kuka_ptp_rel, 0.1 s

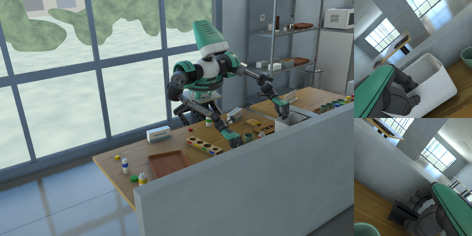R joints 99 48 -105 67 47 -22 56, 766 -329 53, 37 0 -93, 93 0 37, 19, tips 15 28 124, 24 62 126, 6 63 126, -10 42 56, -22 41 51. L joints 73 35 -61 95 22 -66 56, 689 117 102, 32 -1 -95, -95 1 -32, 0, tips 17 -41 123, 25 -54 126, 7 -53 124, -10 -43 56, -22 -42 51. Torso joints 161. Base. Camera 1889 -1399 913, -78 48 -39, 54 84 -6

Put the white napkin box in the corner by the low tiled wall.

R: GRIP(4.6)
L: PTP_REL {A1 -0.63, A2 0.60, A3 -0.03, A4 0.37, A5 -0.61, A6 1.81, A7 -0.09}
